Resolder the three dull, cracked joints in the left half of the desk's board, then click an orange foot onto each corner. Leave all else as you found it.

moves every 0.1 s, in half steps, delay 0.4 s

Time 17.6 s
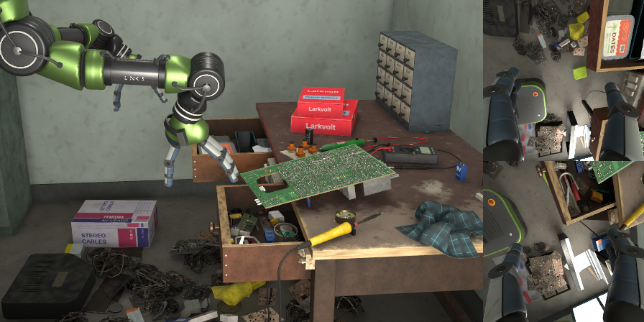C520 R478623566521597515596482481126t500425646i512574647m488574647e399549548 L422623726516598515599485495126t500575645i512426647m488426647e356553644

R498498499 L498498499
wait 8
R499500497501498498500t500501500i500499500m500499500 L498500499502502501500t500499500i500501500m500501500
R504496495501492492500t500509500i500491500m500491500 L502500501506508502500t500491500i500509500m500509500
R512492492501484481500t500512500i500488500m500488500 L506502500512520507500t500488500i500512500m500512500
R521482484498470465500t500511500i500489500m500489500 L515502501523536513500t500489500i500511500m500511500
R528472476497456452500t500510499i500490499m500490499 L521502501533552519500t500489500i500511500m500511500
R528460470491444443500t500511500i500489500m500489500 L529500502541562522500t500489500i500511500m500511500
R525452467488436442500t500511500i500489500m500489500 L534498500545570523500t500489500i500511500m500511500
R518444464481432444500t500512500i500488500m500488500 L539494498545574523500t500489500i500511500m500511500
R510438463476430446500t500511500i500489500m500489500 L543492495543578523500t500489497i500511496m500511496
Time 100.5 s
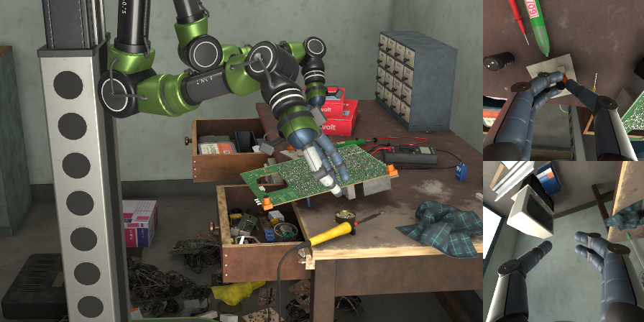C520 R541602506555582487522500597034t500474645i512525646m488525646e442577573 L553638696500600500513500401003t500511644i512490646m488491646e471577681

L373508384503524486500
L373510384501526485500
L373514388501526485500
L380516393501524485500
L395526409502518490500
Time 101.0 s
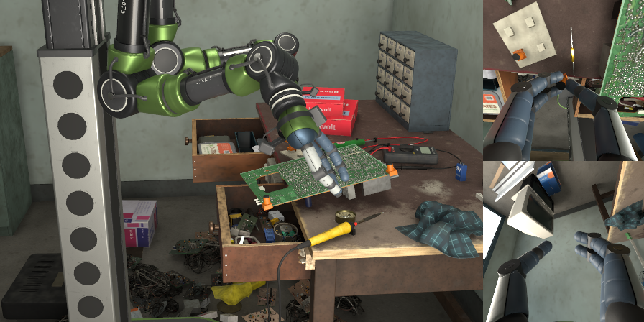C520 R541602506555582487522500597034t500474645i512525646m488525646e442577572 L529634673506600502504502400002t500510644i512491646m488492646e438577671

L415534425501512492500
L438540444
L455538460
L472528477
hold
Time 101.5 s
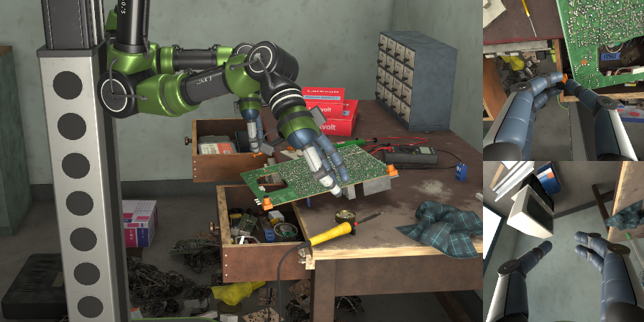C520 R541602506555582487522500597034t500474645i512525646m488525646e442577572 L506638652515599503489504401002t500510644i512491646m488492646e414570679

L493506495
hold
hold
hold
hold
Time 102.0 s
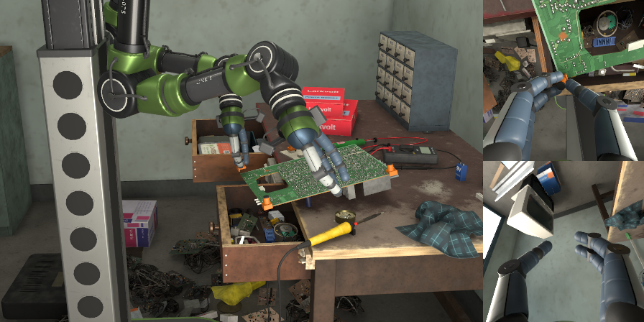C520 R541602506555582487522500597034t500474645i512525646m488525646e442577572 L499643646517599502487505401002t500510644i512491646m488492646e412568686

hold
hold
L500500500
hold
hold
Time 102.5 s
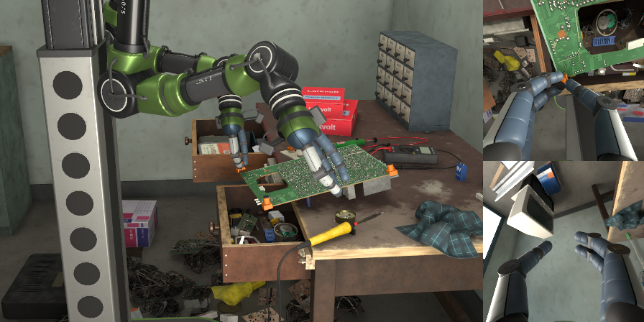C520 R541602506555582487522500597034t500474645i512525646m488525646e442577572 L499644645517599502487504401002t500510644i512491646m488492646e412568686

L500502500505502498500
L500506500510504495500
L500508500515506493500
L498510499519506490500
L501512498516506491500
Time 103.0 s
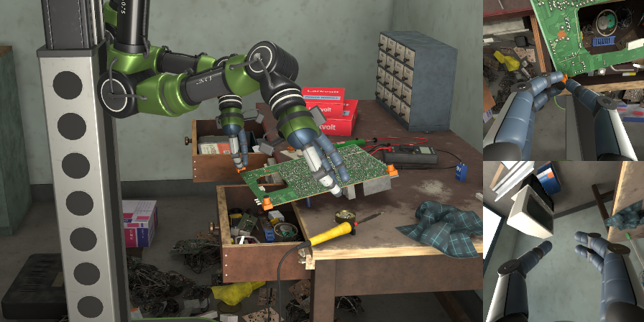C520 R541602506555582487522500597034t500474645i512525646m488525646e442577572 L499644645517599502487504401002t500510644i512491646m488492646e412568686

L501514498511504493500
L503510497
L505508498
L505506498
L503506499
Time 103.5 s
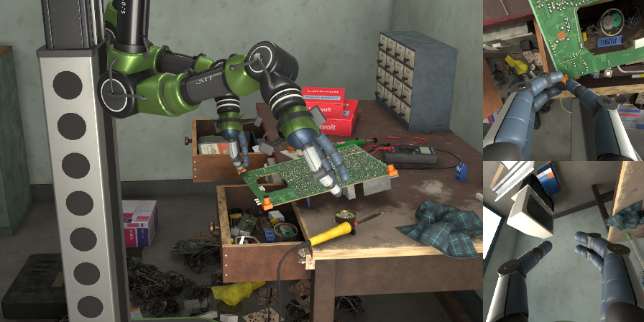C520 R541602506555582487522500597034t500474645i512525646m488525646e442577572 L499645645521597511484514402002t500510644i512491646m488492646e414568691

L503506499
L503508499t500492497m500508497
Lt500491496
hold
L502502501
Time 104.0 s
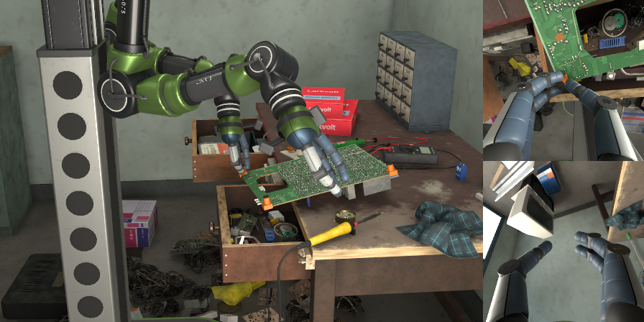C520 R541602506555582487522500597034t500474645i512525646m488525646e442577572 L500647645523597513483517403002t500510644i512491646m488492646e416569692

L502500501i500511495
L500498500
L500498500
L500496500
hold
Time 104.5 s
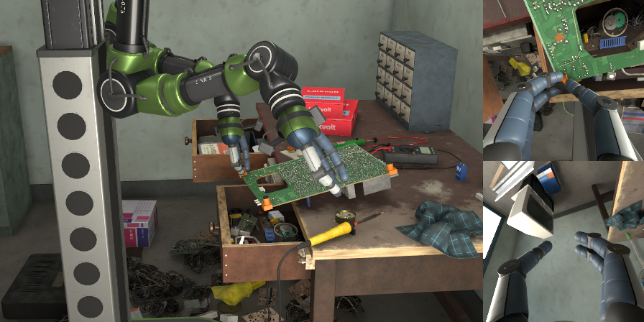C520 R541602506556582487522500597034t500474645i512525646m488525646e442577572 L500648645523597513483517403002t500510644i512491646m488492646e416569692

L498496499
Lt500495499i500508497m500506498
hold
Lt500494498
L500498500
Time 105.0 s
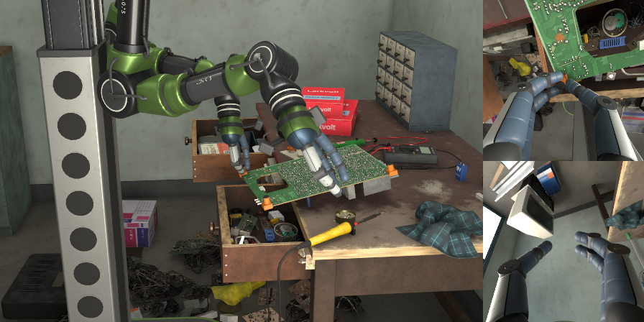C520 R541602506555582487522500597034t500474645i512525646m488525646e442577572 L500647645522597513483517403002t500510644i512491646m488492646e416569692

hold
hold
hold
hold
L500498500
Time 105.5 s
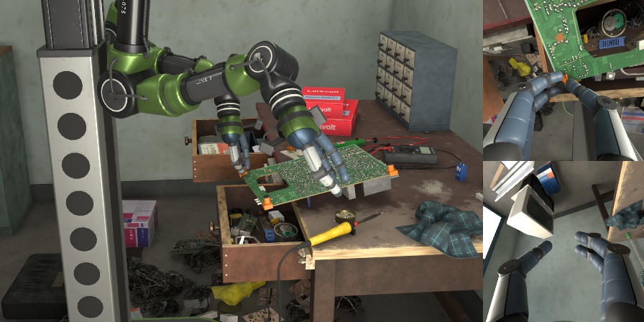C520 R541602506555582487522500597034t500474645i512525646m488525646e442577572 L500647645523597513483517403003t500511645i512491647m488492646e415569692

hold
hold
hold
hold
L498498499
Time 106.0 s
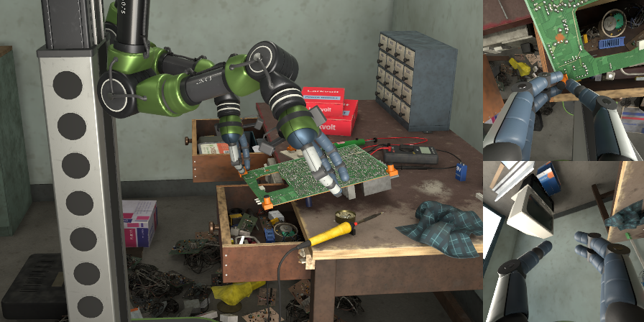C520 R541602506555582487522500597034t500474645i512525646m488525646e442577572 L500647645523597513483517403003t500511645i512491647m488492646e416569692

hold
hold
hold
hold
hold
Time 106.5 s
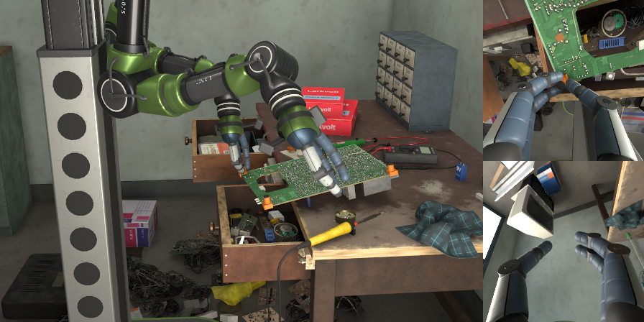C520 R541602506555582487522500597034t500474645i512525646m488525646e442577572 L500647645523597513483517403003t500511645i512491647m488492646e415569692

L499498502
hold
hold
hold
hold
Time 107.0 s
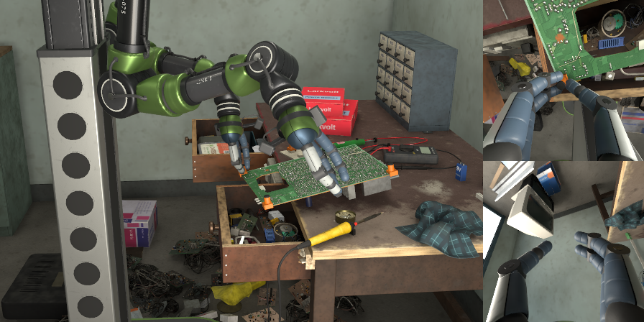C520 R541602506555582487522500597034t500474645i512525646m488525646e442577572 L500646645523597513483517403003t500511645i512491647m488492646e415569692

hold
L497498501
hold
hold
Li500509496
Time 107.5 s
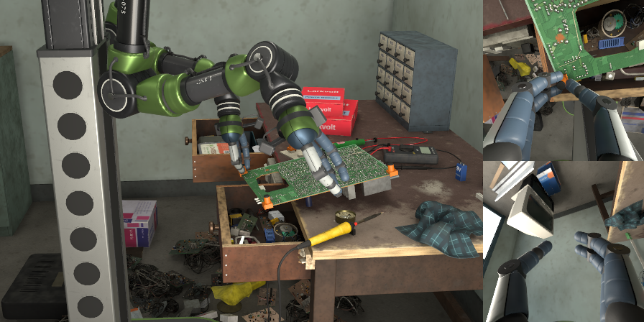C520 R541602506555582487522500597034t500474645i512525646m488525646e442577572 L500646645523597513483517403003t500511645i512491647m488492646e415569692

Lt500492497i500510495m500507497
Lt500491496i500511495m500508497
Lt500490496
hold
hold
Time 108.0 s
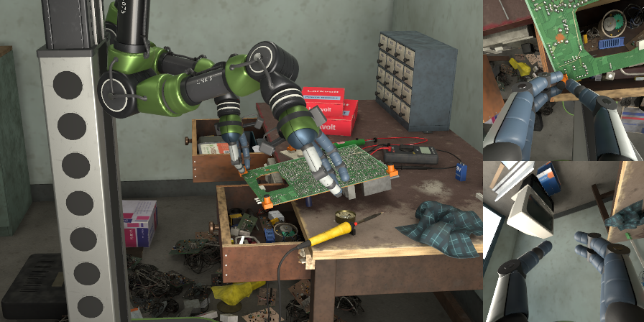C520 R541602506555582487522500597034t500474645i512525646m488525646e442577572 L500646645523597513483517403003t500511645i512491647m488492646e415569692

hold
L496500500
L496504500t500493497i500508496m500506497
Lt500498499i500503499m500502499
Lt500501500i500499500m500499500
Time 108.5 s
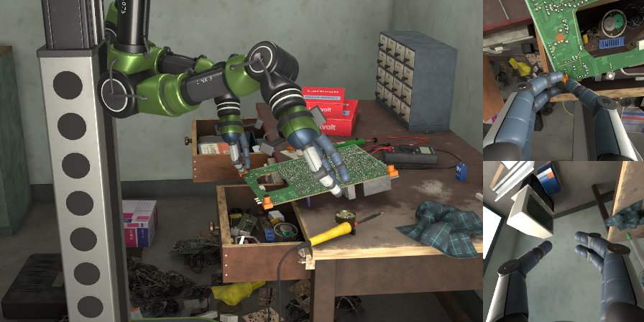C520 R541602506555582487522500597034t500474645i512525646m488525646e442577572 L500646645523597513483517403002t500511645i512491647m488492646e415569692

Lt500502500i500498500m500498500
Lt500503500i500497500m500497500
Lt500504500i500496500m500496500
Lt500507500i500492499m500491500
Lt500505500i500492499
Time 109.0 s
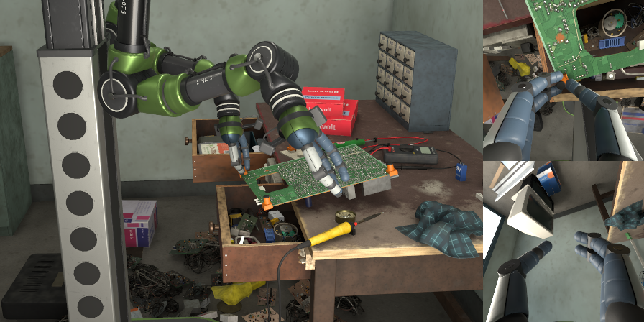C520 R541602506555582487522500597034t500474645i512525646m488525646e442577572 L500647645523597513483517403005t500512645i512490647m488491646e415569692

Li500495499m500495500
Li500499500
L498498499
L496486500
L494470500
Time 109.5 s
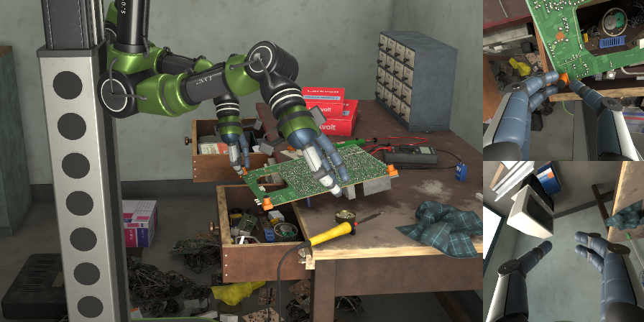C520 R541602506555582487522500597034t500474645i512525646m488525646e442577572 L500647645523597513483517403018t500518645i512483646m488483646e415569692

L491456501
L495446502
L503444520
L520448544
L541462573
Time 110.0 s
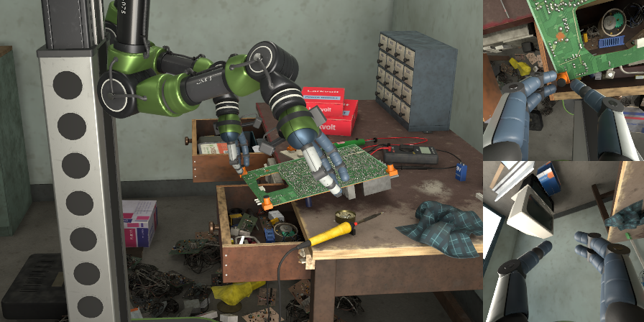C520 R541602506555582487522500597034t500474645i512525646m488525646e442577572 L499644645523597513483517403021t500519645i512481646m488482646e414568693

L561478598
L575492618
L582498627501498503500t500499500i500502500m500501500
L584502630498492506500t500498500m500502500
L582506629495486509500t500499500m500501500
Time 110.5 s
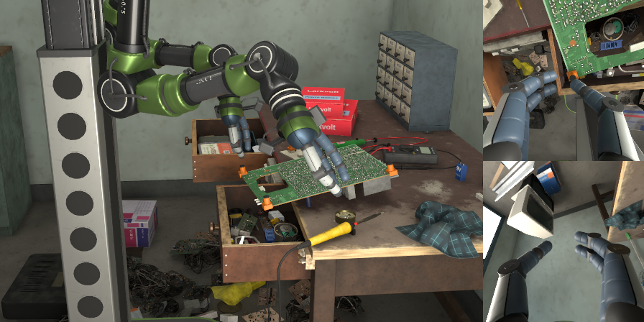C520 R541602506555582487522500597034t500474645i512525646m488525646e442577572 L501635651523597512483516403021t500519645i512481646m488482646e410567688

L579508626491478512500t500497499i500502499m500502499
L578512621490472515500t500500501i500500501m500500501
L574514616486464520500t500498500i500502500m500502500
L570516608483460523500t500495498i500504499m500505499
L557514592483462522500t500501500i500499500m500499500
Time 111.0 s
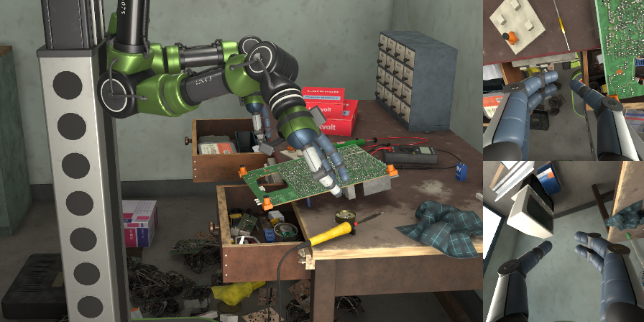C520 R541602506555582487522500597034t500474645i512525646m488525646e442577572 L517635674520597511486514402018t500518645i512483646m488483646e424574667

L544510570487468518500m500498501
L526506544491478512500m500497501
hold
hold
hold
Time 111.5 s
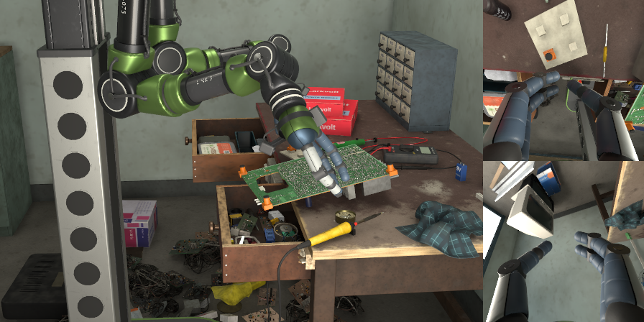C520 R541602506555582487522500597034t500474645i512525646m488525646e442577572 L531638696506600504508503400012t500514644i512486646m488486646e450579672

hold
hold
hold
L508514501500502500500
L516530502500504500500
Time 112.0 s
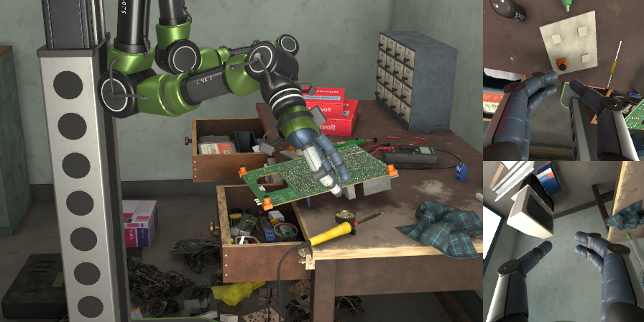C520 R541602506555582487522500597034t500474645i512525646m488525646e442577573 L535639701500600500517500401018t500518645i512483646m488483647e457578676

L518542503
L515546501500504500500
L506544500
L502538501t500497500i500504500m500505500
L500526500t500496500
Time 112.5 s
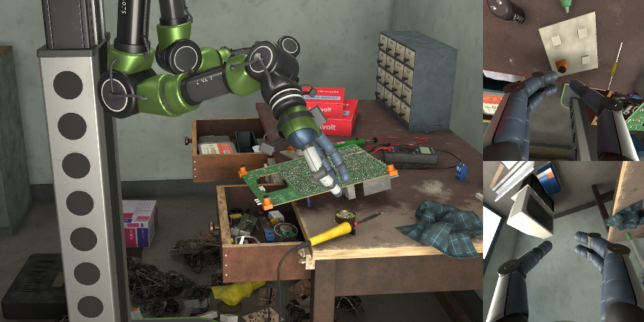C520 R541602506555582487522500597034t500474645i512525646m488525646e442577572 L536641702500600500516500401018t500518645i512483646m488483647e459578677

Lt500496500i500505500m500506500
Lt500496500i500505500m500506500
Lt500496500i500505500m500505500
Lt500496500i500505500m500501500
L496502499t500501500i500505500
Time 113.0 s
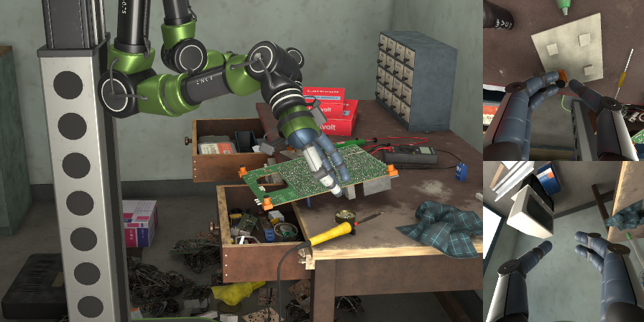C520 R541602506555582487522500597034t500474645i512525646m488525646e442577573 L538649702500600500515500401013t500516645i512485646m488486647e461578678

Lt500496498i500503499m500505498
Lt500491496i500506497m500509497
Lt500486494i500508496m500512496
L496498499i500508496m500510496
L498484499t500488495i500508496m500510496
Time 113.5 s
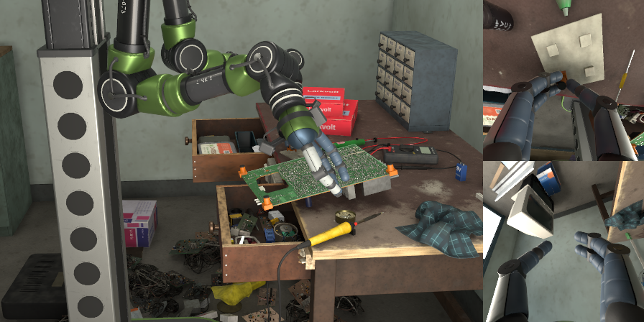C520 R541602506555582487522500597034t500474645i512525646m488525646e442577572 L538649702500600500515500401006t500513646i512490647m488489647e461578678

L498466499
L498442499
L501426496
L518414481
L541408460
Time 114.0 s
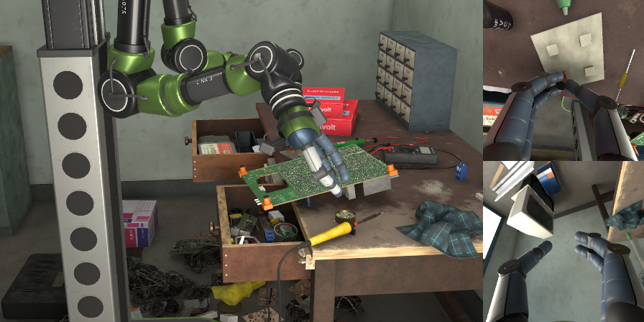C520 R541602506555582487522500597034t500474645i512525646m488525646e442577572 L538649702500600500515500401002t500510645i512491646m488491647e461578678

L565410435501504498500
L585422417501510496500
L596442404502518490500
L603462396502526484500
L605480392503534480500
